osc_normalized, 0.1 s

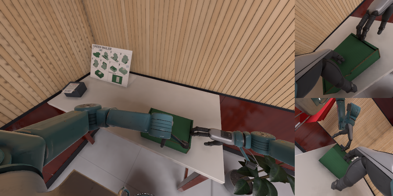R 471 -125 842, 7 53 -85, -1 85 53, 83, tips 15 -1 124, 21 97 125, 4 97 125. L 405 42 874, -11 0 -99, -99 0 11, 85, tips 15 3 125, 21 -97 125, 4 -98 125. Base. Head 22 44. Camera 145 30 1364, 67 27 -69, 37 -93 0

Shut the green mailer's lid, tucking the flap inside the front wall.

[0.000, 0.000, 0.000, 0.000, 0.000, 0.000, -0.42, 0.000, 0.000, 0.000, -0.003, -0.009, 0.001, 0.000, 0.000, 0.000, 0.000, 0.000, 0.000, 0.000, 0.000, 0.000, -0.76, 0.000, 0.000, 0.000, 0.000, 0.000, 0.000, 0.000, 0.000, 0.000, 0.000, 0.000, 0.000, 0.000, 0.000]
